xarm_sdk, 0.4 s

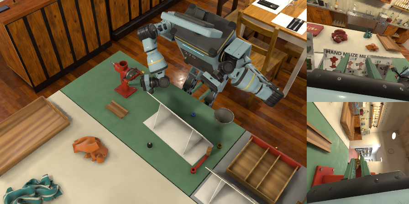R 575 -159 190, 66 -74 -11, 17 1 98, 16. L 504 279 363, 90 -17 -40, -18 -98 1, 49. Base. Camera 1407 794 1501, -48 -44 -76, -67 74 0
right.set_servo_cartesian([574.8, -158.5, 190.0, 96.4, 7.8, 42.7])
right.set_gripper_position(124)
left.set_servo_cartesian([503.9, 279.4, 363.5, 178.0, -66.6, -8.8])
left.set_gripper_position(376)
base.move(0.0, 0.0, 0.0)

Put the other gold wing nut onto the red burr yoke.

right.set_servo_cartesian([574.8, -160.1, 189.0, 96.4, 7.8, 42.7])
right.set_gripper_position(340)
left.set_servo_cartesian([503.9, 279.5, 363.6, 178.0, -66.7, -8.7])
base.move(0.0, 0.1, 0.0)
